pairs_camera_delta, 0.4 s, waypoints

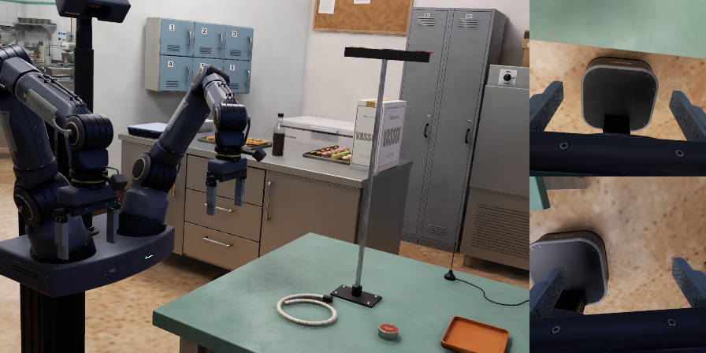R -347 134 1074, -8 97 22, -52 15 -84, 110. L -100 73 1383, -8 97 22, -52 15 -84, 110. Base. Camera 564, 8 -97 -22

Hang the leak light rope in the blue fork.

R: position x=+0 y=+0 z=+0 | L: position x=+0 y=+0 z=+0 rotation rx=+0.0 ry=+0.0 rz=+0.0 | base forward=+17 left=+103 turn_left=-10.6
